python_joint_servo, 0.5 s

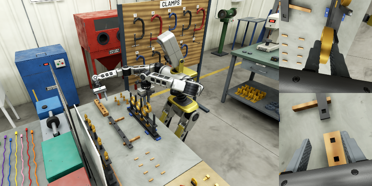R joints 87 37 -91 28 -51 92 -99, 582 -324 145, 1 62 -79, 100 -2 0, 55. L joints 125 31 -102 98 -61 95 -26, 409 114 306, 0 4 -100, -100 1 0, 18. Torso joints 389. Base. Camera 955 956 1019, -43 -73 -53, -85 53 -4
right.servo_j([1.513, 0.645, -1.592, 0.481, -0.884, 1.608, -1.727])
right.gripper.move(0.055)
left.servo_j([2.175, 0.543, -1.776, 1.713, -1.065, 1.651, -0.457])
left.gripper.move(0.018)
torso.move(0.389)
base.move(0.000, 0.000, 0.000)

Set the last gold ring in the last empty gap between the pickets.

right.servo_j([1.513, 0.647, -1.592, 0.485, -0.884, 1.606, -1.725])
left.servo_j([2.171, 0.562, -1.750, 1.881, -1.045, 1.573, -0.313])
left.gripper.move(0.000)
